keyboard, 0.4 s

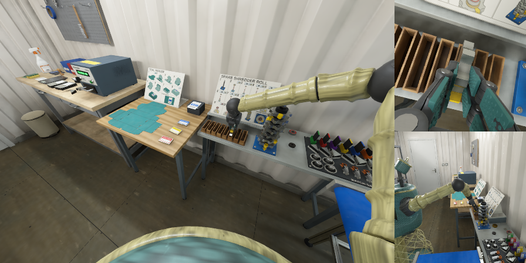R 245 547 704, 22 89 41, 88 0 -47, 18. Base. Camera 615, 0 64 76, 100 0 0

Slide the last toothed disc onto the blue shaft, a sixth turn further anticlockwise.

> d2 r65 i1 q1 l1 x18
